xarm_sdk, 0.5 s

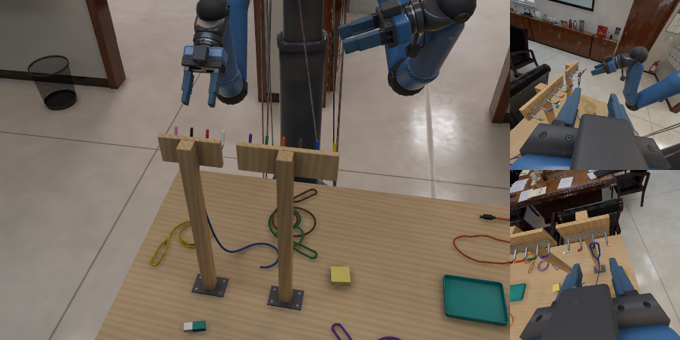R 523 -288 505, 76 -17 -62, -22 -98 -1, 52. L 523 41 645, 2 -96 -28, -100 -2 1, 52. Camera 1487 -132 1151, -74 -3 -67, 0 100 -4
right.set_servo_cartesian([522.7, -287.9, 505.4, -179.3, -51.5, -13.2])
right.set_gripper_position(472)
left.set_servo_cartesian([523.4, 41.0, 644.8, 178.1, -73.8, -86.8])
left.set_gripper_position(470)

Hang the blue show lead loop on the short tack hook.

finish()
